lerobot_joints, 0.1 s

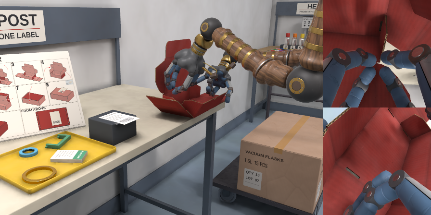R joints 51 20 -59 77 75 -83 -4, 637 -89 894, 2 85 -53, 100 3 8, 191, tips 0 -106 179, -25 0 112, -8 104 180, 17 0 147. L joints -6 4 -12 111 -12 -86 -21, 673 128 961, 52 7 -85, -70 60 -38, 19, tips 0 22 177, 16 0 176, 0 -17 176, -19 0 176. Torso joints 533. Base. Camera -37 1197 1264, 56 -78 -29, -81 -59 0
{"right_j1.pos": 51.0, "right_j2.pos": 20.2, "right_j3.pos": -58.7, "right_j4.pos": 77.4, "right_j5.pos": 75.1, "right_j6.pos": -83.3, "right_j7.pos": -3.7, "right_grip.pos": 98, "right_thumb_x.pos": 0.0, "right_thumb_y.pos": -106.5, "right_thumb_z.pos": 178.7, "right_index_x.pos": -25.3, "right_index_y.pos": 0.0, "right_index_z.pos": 112.0, "right_middle_x.pos": -7.6, "right_middle_y.pos": 104.0, "right_middle_z.pos": 180.0, "right_ring_x.pos": 16.6, "right_ring_y.pos": 0.0, "right_ring_z.pos": 146.6, "left_j1.pos": -5.6, "left_j2.pos": 3.8, "left_j3.pos": -11.6, "left_j4.pos": 111.3, "left_j5.pos": -12.2, "left_j6.pos": -86.0, "left_j7.pos": -20.8, "left_grip.pos": 10, "left_thumb_x.pos": 0.0, "left_thumb_y.pos": 22.0, "left_thumb_z.pos": 176.9, "left_index_x.pos": 15.5, "left_index_y.pos": 0.1, "left_index_z.pos": 175.9, "left_middle_x.pos": 0.0, "left_middle_y.pos": -17.0, "left_middle_z.pos": 176.1, "left_ring_x.pos": -18.8, "left_ring_y.pos": 0.2, "left_ring_z.pos": 176.2, "t1.pos": 532.6, "forward.pos": 0.0, "left.pos": 0.0, "turn_left.pos": 0.0}

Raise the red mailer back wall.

{"right_j1.pos": 50.2, "right_j2.pos": 21.2, "right_j3.pos": -58.5, "right_j4.pos": 77.3, "right_j5.pos": 75.8, "right_j6.pos": -84.3, "right_j7.pos": -1.6, "right_grip.pos": 89, "right_thumb_x.pos": 0.0, "right_thumb_y.pos": -105.0, "right_thumb_z.pos": 179.0, "right_index_x.pos": -25.8, "right_index_y.pos": 0.0, "right_index_z.pos": 113.3, "right_middle_x.pos": -9.1, "right_middle_y.pos": 98.8, "right_middle_z.pos": 181.2, "right_ring_x.pos": 20.3, "right_ring_y.pos": 0.0, "right_ring_z.pos": 142.0, "left_j1.pos": -5.1, "left_j2.pos": 4.4, "left_j3.pos": -11.0, "left_j4.pos": 117.3, "left_j5.pos": -10.8, "left_j6.pos": -92.8, "left_j7.pos": -23.1, "left_grip.pos": 13, "left_thumb_x.pos": 0.0, "left_thumb_y.pos": 23.0, "left_thumb_z.pos": 178.9, "left_index_x.pos": 22.9, "left_index_y.pos": 0.1, "left_index_z.pos": 178.7, "left_middle_x.pos": 0.0, "left_middle_y.pos": -22.9, "left_middle_z.pos": 178.9, "left_ring_x.pos": -22.3, "left_ring_y.pos": 0.2, "left_ring_z.pos": 178.8, "t1.pos": 532.4, "forward.pos": 0.0, "left.pos": 0.0, "turn_left.pos": 0.0}
